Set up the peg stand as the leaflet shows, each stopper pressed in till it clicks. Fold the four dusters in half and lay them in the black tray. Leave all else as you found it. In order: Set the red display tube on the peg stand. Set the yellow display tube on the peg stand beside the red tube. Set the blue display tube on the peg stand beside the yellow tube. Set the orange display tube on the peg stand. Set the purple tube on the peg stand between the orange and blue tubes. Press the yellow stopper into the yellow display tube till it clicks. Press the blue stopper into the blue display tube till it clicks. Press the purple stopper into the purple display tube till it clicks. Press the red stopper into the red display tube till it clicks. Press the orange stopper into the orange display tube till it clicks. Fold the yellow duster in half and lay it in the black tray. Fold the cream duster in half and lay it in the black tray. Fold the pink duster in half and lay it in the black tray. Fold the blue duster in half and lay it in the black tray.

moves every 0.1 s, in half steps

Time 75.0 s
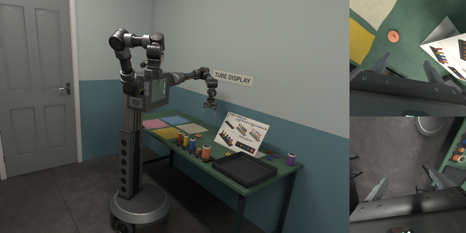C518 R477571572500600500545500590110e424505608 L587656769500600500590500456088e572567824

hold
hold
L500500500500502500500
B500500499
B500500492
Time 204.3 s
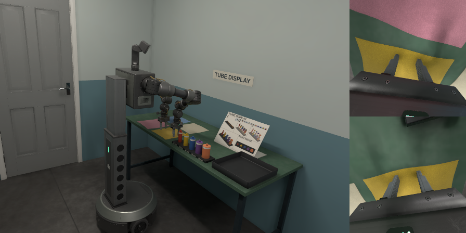C518 R517710770500600500421500438046e549606730 L485709811500600500579500562045e457606854

R497516501 L497518503
R498514499 L497514501502498501500
hold
R498510499 L497510501
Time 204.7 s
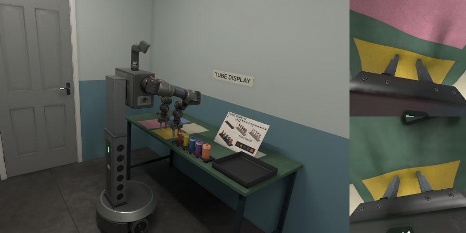C518 R517710770500600500421500438046e548607730 L485710811500600501578500562045e457607854

R498508499 L497508501
R498506499 L497506501
hold
hold
R498506499500500500490 L497506501500500500490
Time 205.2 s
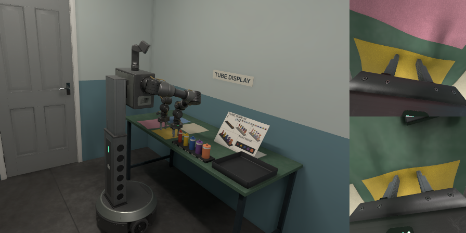C518 R517710770500600500421500438046e548607730 L485710811500600500579500562045e457607854

R498504499500500500490 L497506501500500500490
R498504499499500502490 L497506501500500500490
R501504503500500500490 L499506502500500500490
R501504503500500500490 L499504502500500500490
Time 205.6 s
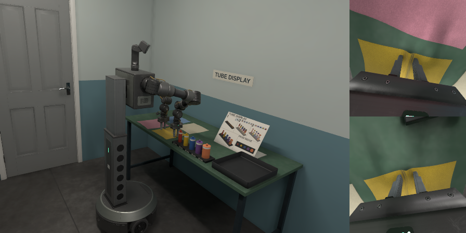C518 R517710770500600500421500438029e548607730 L484710811500600500579500562027e457607854

R502506501500500500490 L501504503500500500490
R500506500502500501490 L501506503500500500490
R500504500502500501490 L499506502500500500491
R500504500500500500491 L499506502500500500492
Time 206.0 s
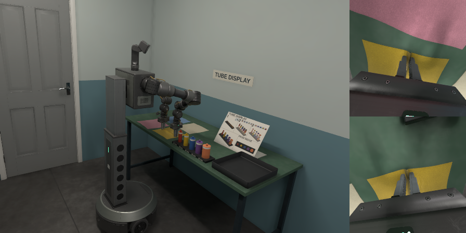C518 R516710770500600500422500438009e548607730 L484710811500600500579500562008e457607854

R502506501500500500495
R502506501500500500495 L499504502500500500495
R502504501
L500506500
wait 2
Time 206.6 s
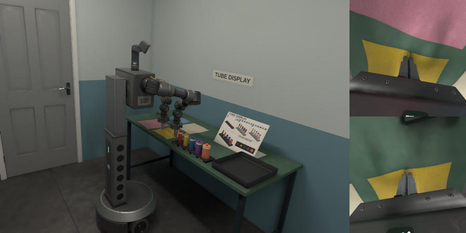C518 R516710770500600500422500438003e548607730 L484710811500600501579500562003e457607854

hold
hold
hold
R502506501 L500504500
hold
R502504501
L500506500
hold
hold
hold
R502506501
L500504500
hold
R502504501 L500506500
hold
hold
hold
hold
L500504500
R502506501
hold
R502504501 L500506500
hold
hold
hold
hold
R502506501
L500504500
hold
R502504501 L500506500
hold
hold
hold
hold
L500504500
R502506501
L500506500
R502504501
hold
hold
hold
L500504500
R502506501
hold
R502504501 L500506500
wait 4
R502506501
hold
hold
R502500501 L500498500
R502492501 L500492500
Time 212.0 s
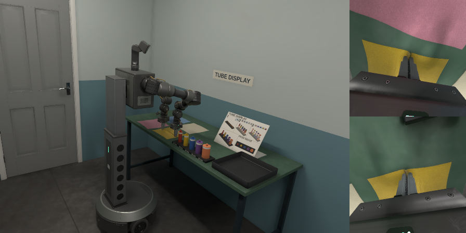C518 R516710770500600500422500438003e548608730 L484710811500600501579500562003e457608854

R502482501 L499482502
R502470501 L499472502
R500462500 L498462499
R501456498 L501454498
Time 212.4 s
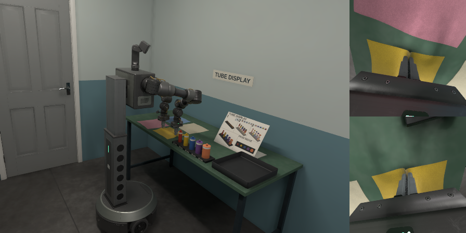C518 R517705770500600500422500438003e550604730 L484705811500600500579500562003e457604855

R500448500 L500446500
R501442498 L500442500
R500438500 L500438500
R498436499 L500438500e501452509
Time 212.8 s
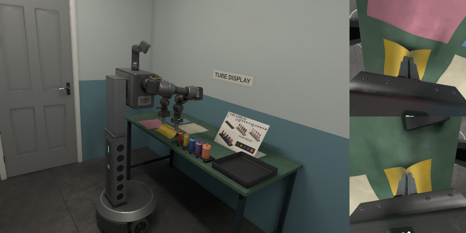C518 R517694770500600500422500438003e551597729 L484694811500600500579500562003e457597857

R500436500 L500438500e501448507
R500436500 L500438500e499450508
R500440500 L500438500e500448504
R500438500e504446502 L500438500e498448506
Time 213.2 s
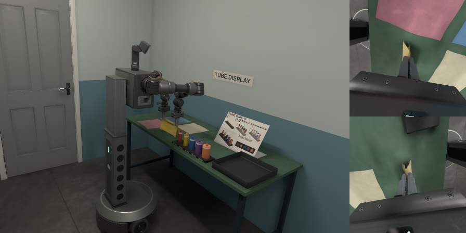C518 R517682770500600500422500438003e553587729 L484682811500600500579500562003e457587858

R500438500e499434502 L498438499e499440502
R501436498e497422503 L498438499e499428497
R498436499e496428500 L500436500e497428497
R498438499 L498440499e494440498
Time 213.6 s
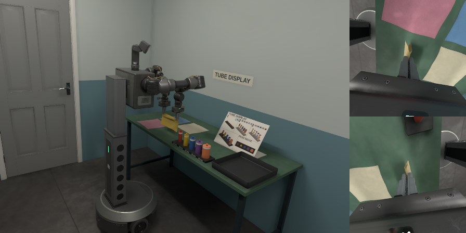C518 R517669770500600500422500438003e552574729 L484669811500600500579500562003e457574858

R500438500 L500438500
R502438501 L500438500
R501438498e491438490 L500438500
R498438499e486428492 L500438500e485440494
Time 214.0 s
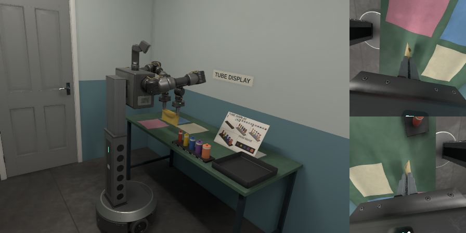C518 R517657770500600500422500438003e552563727 L484657811500600500579500562003e455564858

R498442499e484434491 L500442500e485430489
R498450499 L500450500e487440488
R501458498 L498458499e487458495
R503466499 L500466500e487470501
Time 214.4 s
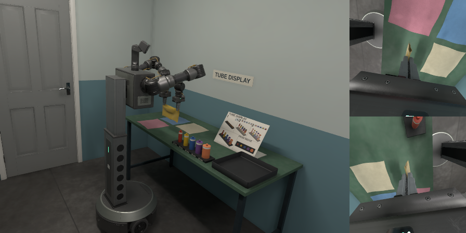C518 R516647770500600500422500438003e549553724 L484647811500600500579500562003e452552856

R502476501 L500476500
R499480502 L502482501
L500490500
hold
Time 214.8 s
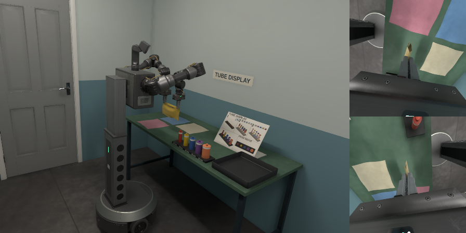C518 R516643770500600500422500438003e549550723 L484643811500600500579500562003e451549856

hold
hold
hold
hold
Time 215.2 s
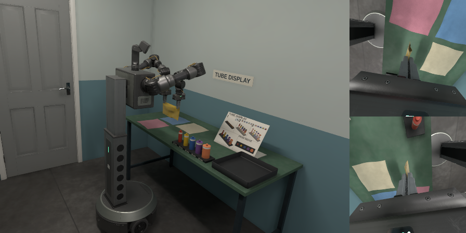C518 R517643770500600500422500438003e549550723 L484643811500600500579500562003e451549856

hold
hold
hold
hold
